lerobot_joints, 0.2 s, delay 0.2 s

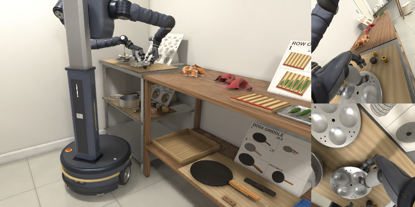R joints 73 51 -95 82 98 -73 64, 480 -251 894, -61 51 -60, 52 -32 -79, 17, tips 15 31 124, 24 63 126, 6 63 125, -10 40 66, -21 39 60. L joints 41 2 -69 89 71 -52 -38, 350 -231 918, -7 -33 -94, 19 92 -34, 29, tips 15 -25 125, 24 -69 126, 6 -69 125, -10 -40 66, -21 -39 60. Torso joints 768. Base. Camera -1332 -841 1168, 91 26 -33, 28 -96 2
{"right_j1.pos": 72.9, "right_j2.pos": 51.3, "right_j3.pos": -95.1, "right_j4.pos": 82.3, "right_j5.pos": 98.3, "right_j6.pos": -73.0, "right_j7.pos": 63.7, "right_grip.pos": 18, "right_thumb_x.pos": 14.6, "right_thumb_y.pos": 30.8, "right_thumb_z.pos": 124.5, "right_index_x.pos": 23.6, "right_index_y.pos": 63.2, "right_index_z.pos": 125.8, "right_middle_x.pos": 6.0, "right_middle_y.pos": 63.2, "right_middle_z.pos": 125.2, "right_ring_x.pos": -10.1, "right_ring_y.pos": 40.1, "right_ring_z.pos": 66.2, "right_little_x.pos": -21.4, "right_little_y.pos": 38.8, "right_little_z.pos": 59.6, "left_j1.pos": 40.9, "left_j2.pos": 1.7, "left_j3.pos": -69.3, "left_j4.pos": 88.5, "left_j5.pos": 71.0, "left_j6.pos": -52.5, "left_j7.pos": -38.1, "left_grip.pos": 30, "left_thumb_x.pos": 15.1, "left_thumb_y.pos": -24.9, "left_thumb_z.pos": 124.7, "left_index_x.pos": 23.8, "left_index_y.pos": -69.3, "left_index_z.pos": 125.7, "left_middle_x.pos": 6.4, "left_middle_y.pos": -68.7, "left_middle_z.pos": 125.5, "left_ring_x.pos": -9.8, "left_ring_y.pos": -39.8, "left_ring_z.pos": 66.2, "left_little_x.pos": -21.4, "left_little_y.pos": -38.9, "left_little_z.pos": 59.7, "t1.pos": 767.6, "forward.pos": 0.0, "left.pos": 0.0, "turn_left.pos": 0.0}

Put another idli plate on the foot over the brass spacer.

{"right_j1.pos": 72.9, "right_j2.pos": 51.3, "right_j3.pos": -95.0, "right_j4.pos": 82.3, "right_j5.pos": 98.3, "right_j6.pos": -73.0, "right_j7.pos": 63.7, "right_grip.pos": 18, "right_thumb_x.pos": 14.6, "right_thumb_y.pos": 31.1, "right_thumb_z.pos": 124.3, "right_index_x.pos": 23.5, "right_index_y.pos": 63.6, "right_index_z.pos": 125.8, "right_middle_x.pos": 5.9, "right_middle_y.pos": 62.1, "right_middle_z.pos": 124.9, "right_ring_x.pos": -10.2, "right_ring_y.pos": 40.1, "right_ring_z.pos": 66.4, "right_little_x.pos": -21.1, "right_little_y.pos": 39.2, "right_little_z.pos": 59.5, "left_j1.pos": 40.7, "left_j2.pos": 1.1, "left_j3.pos": -69.9, "left_j4.pos": 87.7, "left_j5.pos": 71.4, "left_j6.pos": -52.5, "left_j7.pos": -39.3, "left_grip.pos": 30, "left_thumb_x.pos": 15.2, "left_thumb_y.pos": -25.2, "left_thumb_z.pos": 124.8, "left_index_x.pos": 23.8, "left_index_y.pos": -69.3, "left_index_z.pos": 125.7, "left_middle_x.pos": 6.4, "left_middle_y.pos": -68.2, "left_middle_z.pos": 125.4, "left_ring_x.pos": -9.9, "left_ring_y.pos": -39.9, "left_ring_z.pos": 66.1, "left_little_x.pos": -21.0, "left_little_y.pos": -39.0, "left_little_z.pos": 59.8, "t1.pos": 767.6, "forward.pos": 0.0, "left.pos": 0.0, "turn_left.pos": 0.0}
